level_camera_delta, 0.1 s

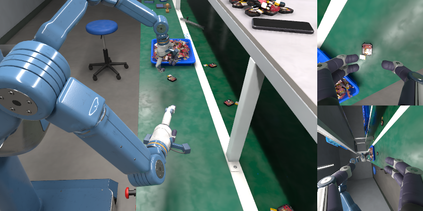R 40 512 581, 29 17 94, -5 99 -16, 69, tips 0 -44 145, 12 43 146, -12 42 147. L 47 620 1117, 17 98 9, -70 18 -69, 46, tips 0 32 129, 12 -31 131, -12 -31 131. Camera 1448, 0 61 79, 100 0 0

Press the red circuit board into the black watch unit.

R500500500500500500501t500500500i500500500m500500500 L484477492505500490499t500500500i500500500m500500500
